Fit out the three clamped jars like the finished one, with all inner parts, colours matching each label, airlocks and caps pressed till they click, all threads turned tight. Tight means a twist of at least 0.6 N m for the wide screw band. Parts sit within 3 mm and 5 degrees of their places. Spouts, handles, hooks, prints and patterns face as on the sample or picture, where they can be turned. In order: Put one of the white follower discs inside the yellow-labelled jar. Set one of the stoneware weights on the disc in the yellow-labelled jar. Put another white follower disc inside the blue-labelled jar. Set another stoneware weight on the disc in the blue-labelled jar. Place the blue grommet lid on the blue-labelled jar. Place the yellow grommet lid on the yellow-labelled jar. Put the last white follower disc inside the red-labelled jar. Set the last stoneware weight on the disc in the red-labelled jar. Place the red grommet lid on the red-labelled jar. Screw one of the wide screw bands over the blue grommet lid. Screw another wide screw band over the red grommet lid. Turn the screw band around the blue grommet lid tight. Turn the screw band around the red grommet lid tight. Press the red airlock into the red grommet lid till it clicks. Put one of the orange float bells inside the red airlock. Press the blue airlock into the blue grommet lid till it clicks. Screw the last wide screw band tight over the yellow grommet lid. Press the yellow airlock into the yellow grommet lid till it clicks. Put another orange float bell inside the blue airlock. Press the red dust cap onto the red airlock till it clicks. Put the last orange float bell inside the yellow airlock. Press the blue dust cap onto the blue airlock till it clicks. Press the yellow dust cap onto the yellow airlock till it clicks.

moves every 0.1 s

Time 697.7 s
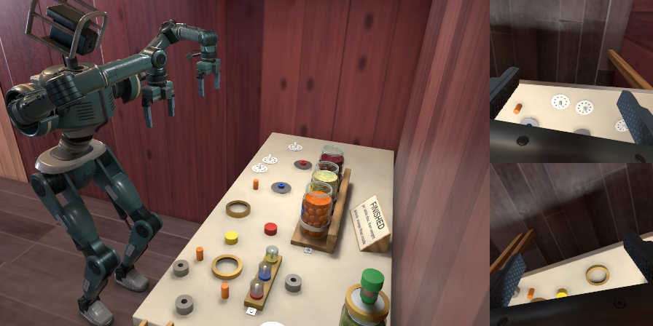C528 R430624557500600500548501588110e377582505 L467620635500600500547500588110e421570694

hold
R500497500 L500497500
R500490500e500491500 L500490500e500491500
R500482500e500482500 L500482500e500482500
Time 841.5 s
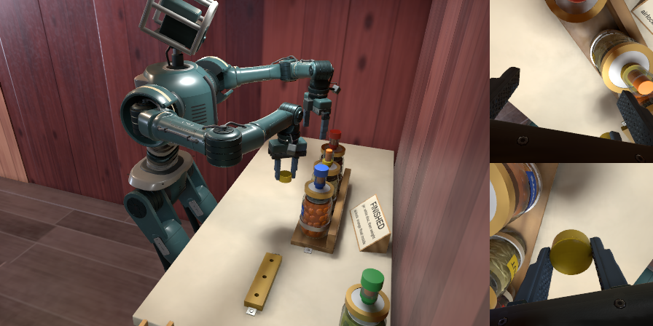C528 R538653512499600500403499477042e490598452 L565631558500600500533500406110e549594626

R538467520 L504501554
R538467520 L504501554
R539468520 L505501554
R541471520 L505501555
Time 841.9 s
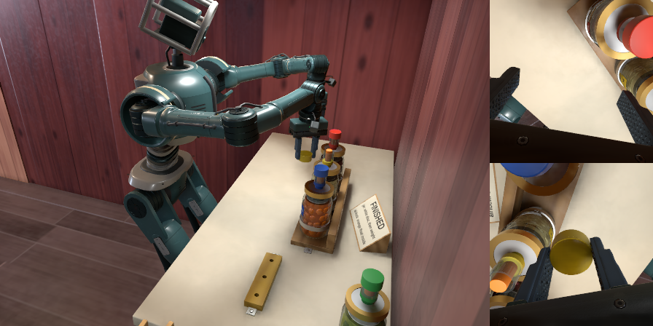C528 R555639521499600500403499477042e500591467 L567631581500600500533500406110e542596647

R542476521 L505502554
R542484521 L505501554e474501539
R539492519 L505500554e472500537
R529499514 L504500549
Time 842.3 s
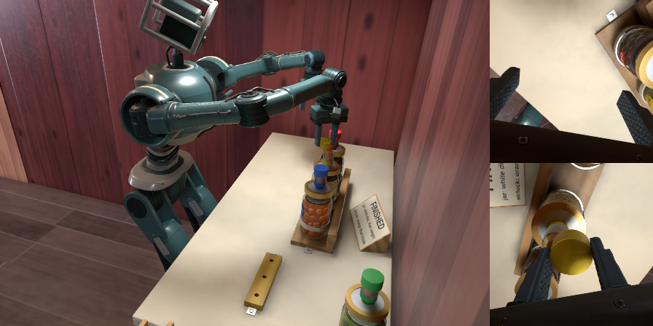C528 R571632530499600500403499477042e508588488 L568632604500600500533500406110e531598664

R519502508 L504501543
R510503503 L503501532
L502501521
R501501499 L501500510
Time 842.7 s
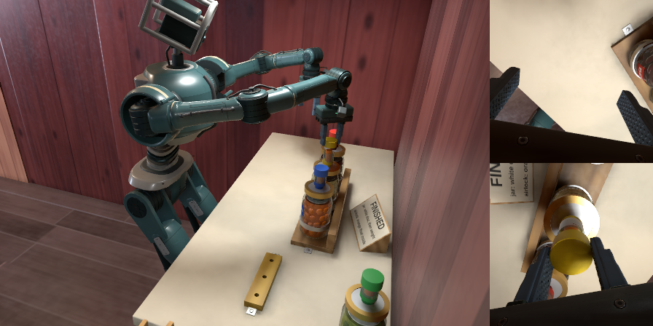C528 R575633532500600500403500477042e509588496 L569632617500600500533500406110e523599671

hold
L500500500
hold
R500501500
R500508500
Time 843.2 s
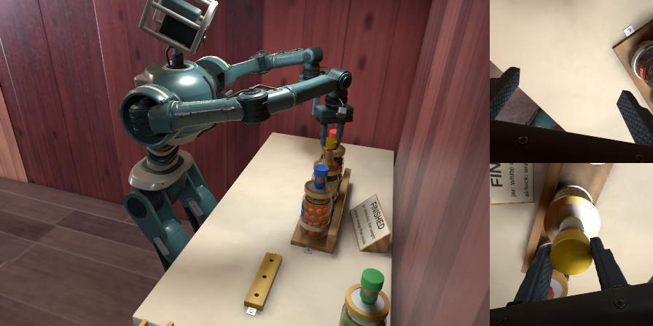C528 R575634532500600500403500477042e509588496 L569632617500600500533500406110e522599672

R500516501499500500500
R500516500
R500511500
R500508500
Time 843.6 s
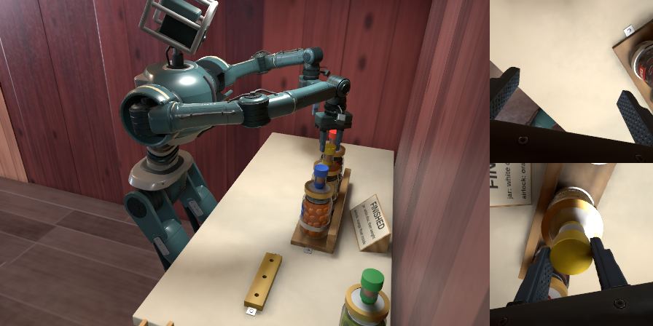C528 R575639532500600499403500477042e510591496 L569632617500600500533500406110e522599672

R500507500
R500504500
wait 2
R500508500
R500512500
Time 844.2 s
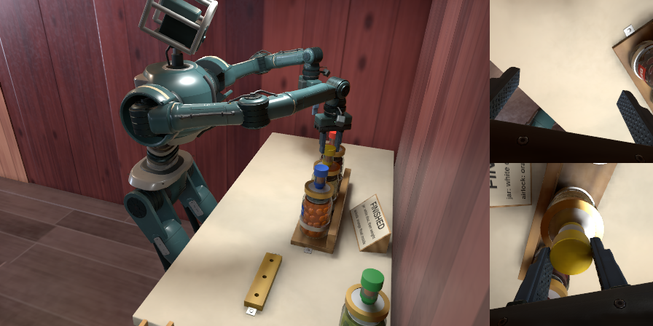C528 R575640532501600499403500477042e510591495 L569632617500600500533500406110e522599672

R500517500
R500520500
R500520500
hold
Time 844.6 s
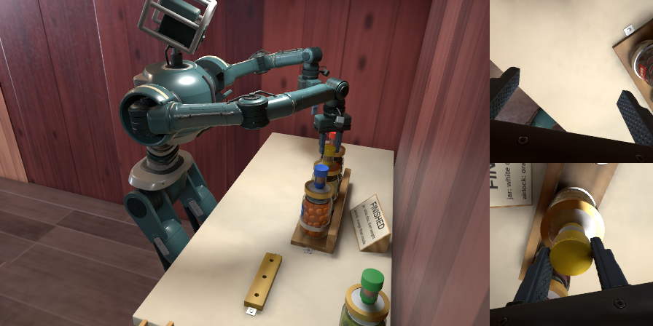C528 R575641532501600499403501477043e510592495 L569632617500600500533500406110e522599672

hold
hold
R501512500
R501506500
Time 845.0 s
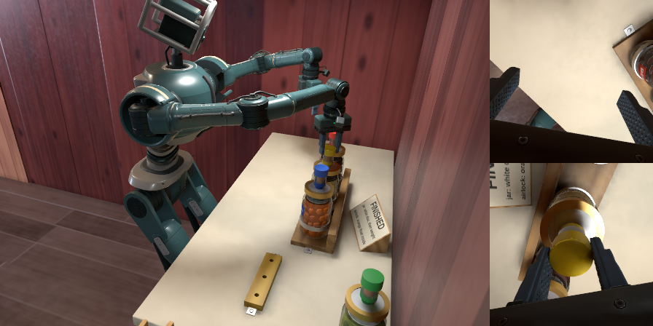C528 R575641532501600499403500477042e510592495 L569632617500600500533500406110e522599672

R500501500
R500498500
R500497500
hold
hold
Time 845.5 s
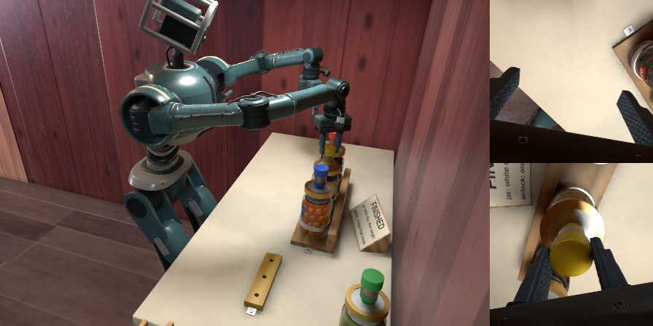C528 R575641532501600499403500477042e510592495 L569632617500600500533500406110e522599672

R500497500500499501540
R500497500500498501540
R500497500500499501540
R500500500500500500540
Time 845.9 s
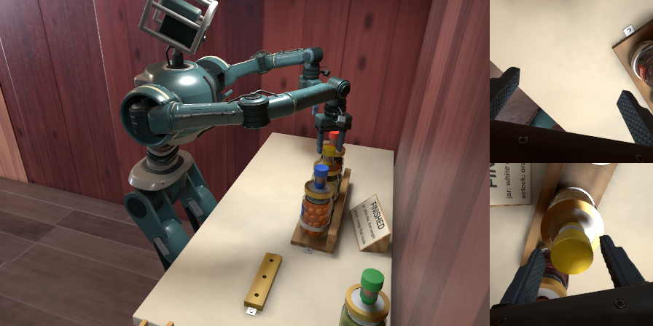C528 R575640532500600499403500476066e510591495 L569632617500600500533500406110e522599672

R500501500500500500540
R500500500500500500539
R500494501
R499488500500501500500
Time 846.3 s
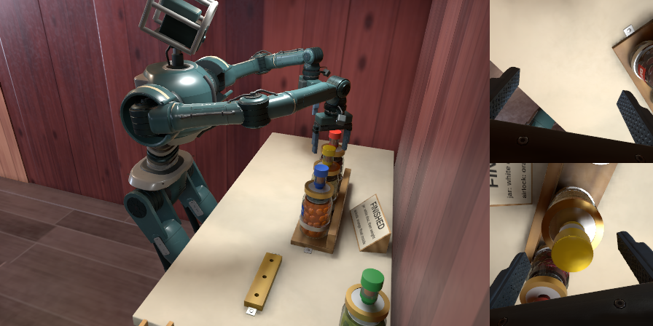C528 R575639532500600499403500476102e510591496 L569632617500600500533500406110e522599672

R495483500
R490482499
R480484499
R469488498
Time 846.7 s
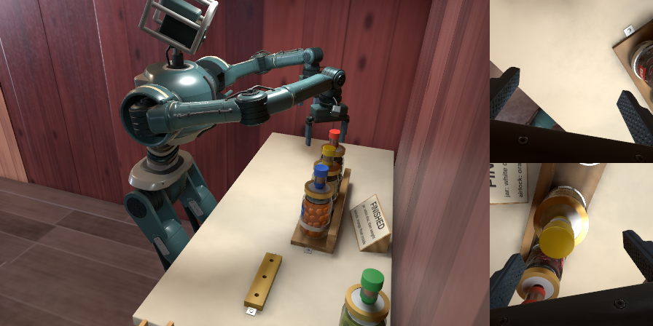C528 R569632532500600499403500476110e508587491 L569632617500600500533500406110e522599672

R460489498
R456490498 L500500500
R459492498
R464494498501500501500
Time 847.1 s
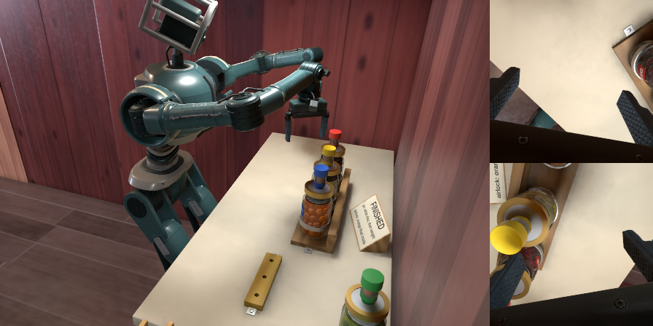C528 R551628530501600499403501476110e503584476 L569632617500600500533500406110e522599672

R473495499
R482497499
R491498500
R497500500
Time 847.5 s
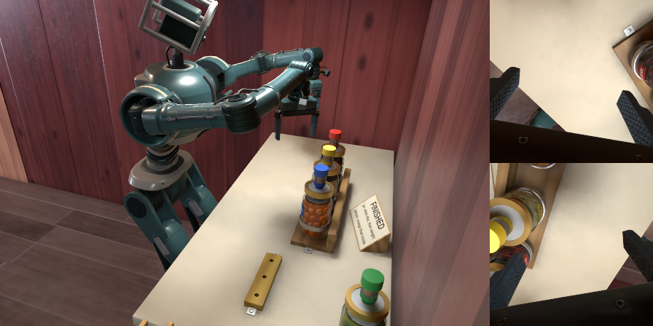C528 R545627530500600500403500477110e501584470 L569632617500600500533500406110e522599672

hold
hold
R500500500
hold
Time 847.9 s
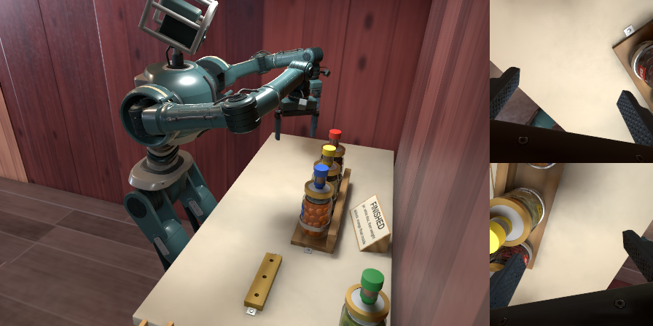C528 R545627530500600500403500477110e501584470 L569632617500600500533500406110e522599672

hold
hold
hold
hold
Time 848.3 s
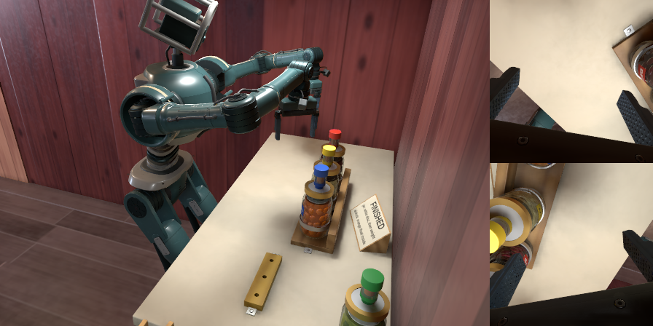C528 R545627530500600500403500477110e501584470 L569632617500600500533500406110e522599672

done
